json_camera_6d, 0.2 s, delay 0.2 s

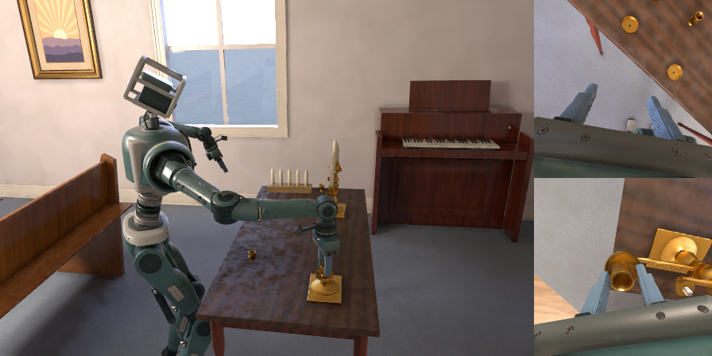R 183 284 1330, 2 94 34, -24 -32 92, 39. L -227 -53 2193, 42 80 43, 33 31 -89, 73. Base. Camera 930, -3 -94 -34
{"right": {"position": [0.183, 0.284, 1.330], "rotation": [-0.970, 0.104, -0.220, -0.242, -0.322, 0.915], "gripper": 0.039}, "left": {"position": [-0.227, -0.053, 2.193], "rotation": [0.844, -0.518, 0.136, 0.331, 0.306, -0.892], "gripper": 0.073}, "base": [0.000, 0.000, 0.000]}

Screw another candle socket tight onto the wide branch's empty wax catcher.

{"right": {"position": [0.183, 0.284, 1.330], "rotation": [-0.639, 0.273, -0.719, -0.769, -0.202, 0.607], "gripper": 0.039}, "left": {"position": [-0.227, -0.053, 2.194], "rotation": [0.844, -0.518, 0.136, 0.331, 0.307, -0.892], "gripper": 0.073}, "base": [0.000, 0.000, 0.000]}
